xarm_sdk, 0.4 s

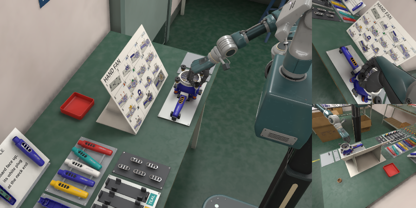R 374 -316 858, -1 -1 -100, 91 41 -1, 17, tips 15 31 124, 24 64 125, 6 63 125, -10 42 56, -22 41 51. Base. Camera 181 906 1963, 21 -66 -72, -94 -35 5
arm.set_servo_cartesian([374.4, -316.0, 858.0, -179.3, 0.4, 113.9])
arm.set_gripper_position(151)
arm.move_thumb(14.5, 31.3, 124.3)
arm.move_index(24.2, 64.1, 125.2)
arm.move_middle(6.3, 62.7, 125.2)
arm.move_ring(-10.1, 41.9, 56.2)
arm.move_little(-21.8, 41.4, 51.1)
base.move(0.0, 0.0, 0.0)

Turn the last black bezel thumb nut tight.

arm.set_servo_cartesian([374.8, -315.1, 858.5, -179.7, 0.5, 92.0])
arm.set_gripper_position(18)
arm.move_thumb(17.0, 46.1, 120.0)
arm.move_index(22.9, 56.8, 123.1)
arm.move_middle(6.0, 56.0, 122.9)
arm.move_ring(-10.5, 41.4, 56.8)
arm.move_little(-21.4, 41.3, 51.3)
base.move(0.2, 0.2, 0.0)
